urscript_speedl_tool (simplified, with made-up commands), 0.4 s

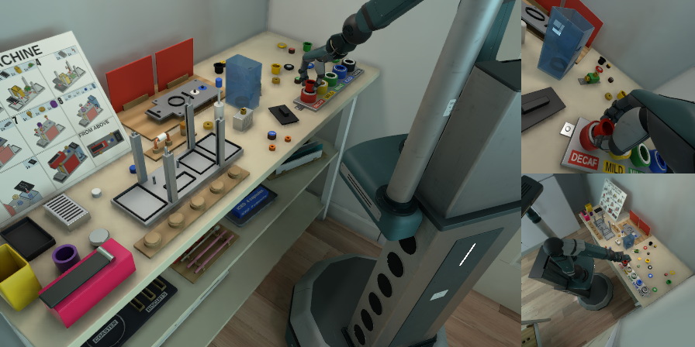R 190 569 1060, 0 100 0, -61 0 79, 23, tips 15 27 124, 24 65 125, 6 66 125. Base. Camera 1471, 4 66 75, 100 -7 0

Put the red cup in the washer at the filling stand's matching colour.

speedl(in_tool([0.000, 0.000, 0.020, 0.00, 0.00, 0.00]), a=5)
rq_move(233)
set_thumb([-0.001, -0.012, 0.003])
set_index([0.002, 0.007, 0.003])
set_middle([0.000, 0.007, 0.003])
set_base([0.000, 0.000, 0.000])
